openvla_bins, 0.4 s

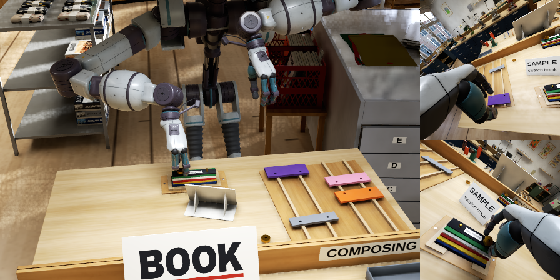R -102 97 1721, 2 87 50, 11 50 -86, 9, tips 7 38 153, 38 78 154, 9 55 87. L 175 -147 1747, 1 87 50, -49 -43 76, 38, tips 21 -29 153, 30 -87 155, 6 -87 155. Base. Camera 1022, -2 -86 -50

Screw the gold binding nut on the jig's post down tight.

128 128 128 128 128 128 0 139 140 127 121 117 125 128 128 128 128 128 128 128 128 128 83 128 128 128 128 128 128 128 128 128 128 128 128
